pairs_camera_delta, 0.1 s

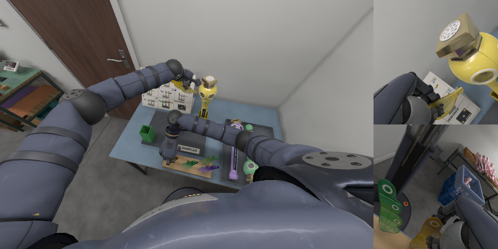R -72 169 638, -6 58 81, -23 79 -57, 13, tips 15 32 125, 24 59 126, 6 62 125, -10 40 66, -21 39 59. L -3 -206 691, -8 40 91, -48 79 -38, 0, tips 16 -42 124, 21 -52 126, 4 -50 123, -12 -47 122, -28 -50 109. Base. Head -16 57. Camera 810, 0 -54 -84

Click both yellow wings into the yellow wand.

R: position x=-1 y=+5 z=+7 rotation rx=+0.1 ry=-0.1 rz=+0.1 grip=-10 thumb thumb_x=+0 thumb_y=+5 thumb_z=+0 index index_x=+0 index_y=-7 index_z=-1 middle middle_x=+0 middle_y=-5 middle_z=+0 ring ring_x=+0 ring_y=+0 ring_z=+0 little little_x=+0 little_y=+0 little_z=+0 | L: position x=+0 y=+0 z=+0 thumb thumb_x=+1 thumb_y=-30 thumb_z=-15 index index_x=-3 index_y=+25 index_z=-14 middle middle_x=+1 middle_y=+5 middle_z=-3 ring ring_x=+1 ring_y=+6 ring_z=-3 little little_x=+0 little_y=-1 little_z=+0 | base forward=+0 left=+0 turn_left=+0.0
